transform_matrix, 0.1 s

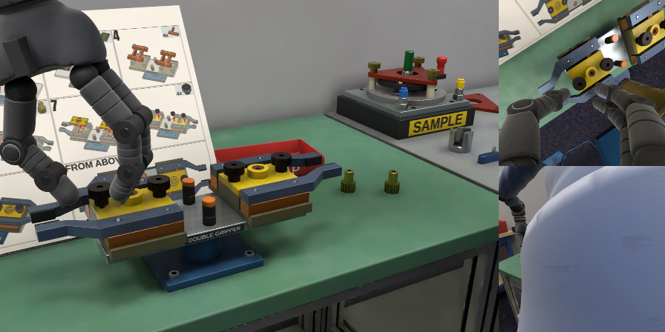R 662 239 132, -19 -16 -97, -76 -60 25, 41, tips 0 -32 177, 15 32 178, -15 32 178. Camera 179 495 362, 66 -65 -38, -70 -71 0
matrix: 0.625 -0.756 -0.195 0.662 -0.781 -0.605 -0.158 0.239 0.001 0.251 -0.968 0.132; gripper: 0.041; thumb: 0.000 -0.032 0.177; index: 0.015 0.032 0.178; middle: -0.015 0.032 0.178

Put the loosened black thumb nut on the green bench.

matrix: 0.547 -0.816 -0.189 0.677 -0.837 -0.530 -0.134 0.229 0.009 0.232 -0.973 0.130; gripper: 0.042; index: 0.015 0.031 0.178
